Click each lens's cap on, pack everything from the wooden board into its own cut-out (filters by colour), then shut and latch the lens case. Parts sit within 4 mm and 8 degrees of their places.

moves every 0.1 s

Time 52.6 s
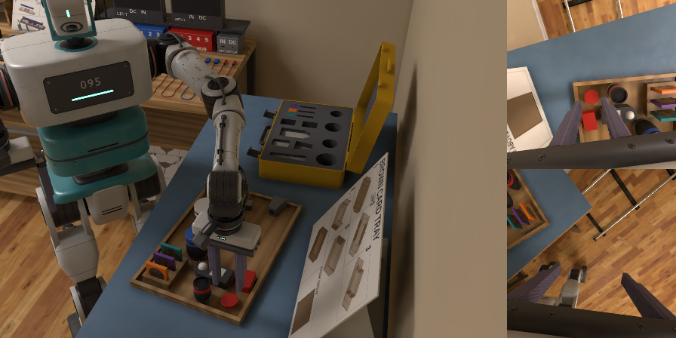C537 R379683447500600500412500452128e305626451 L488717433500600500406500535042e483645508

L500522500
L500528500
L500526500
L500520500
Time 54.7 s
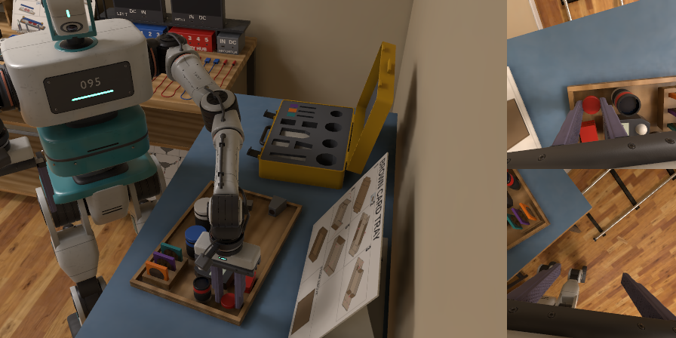C537 R379683447500600500412500452128e305626451 L488731434500600500406500534036e482653508

L500475500e504482501
L499462501
L494457502
L478470505
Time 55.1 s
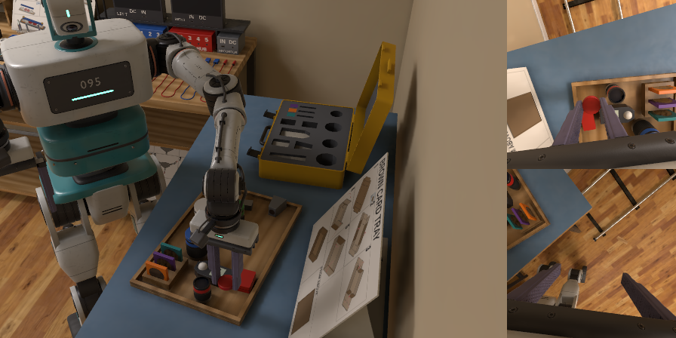C537 R379683447500600500412500452128e305626451 L486714434500600499406500534036e484644509

L464487509
L467499509
L477504506
L489505502
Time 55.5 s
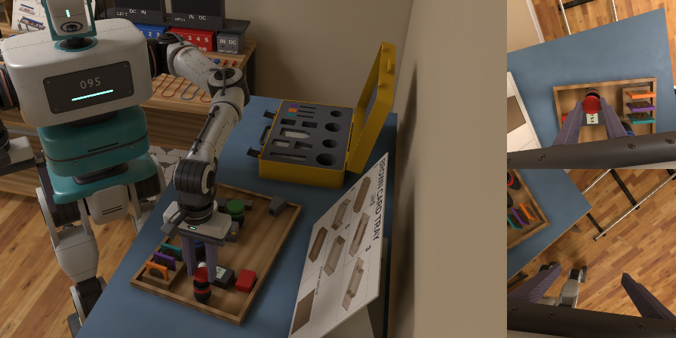C537 R379683447500600500412500452128e305626451 L474714437501600500406501534036e487641511

L497502500
L499500500
hold
L500501500
L500505500
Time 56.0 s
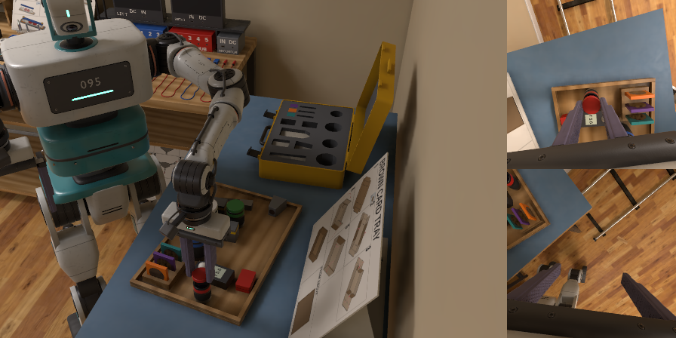C537 R379683447500600500412500452128e305626451 L473714437500600500406500534036e487641511

L500509500
L500511500
L500511500
L500511500
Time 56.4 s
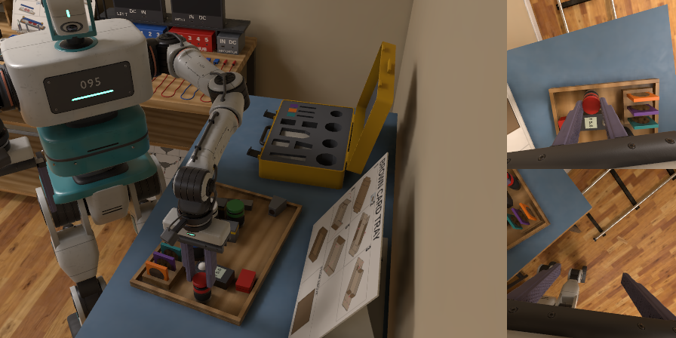C537 R379683447500600500412500452128e305626451 L473719437500600500406500534036e487644511

L500511500
L500511500e500503501
Le500502501
hold
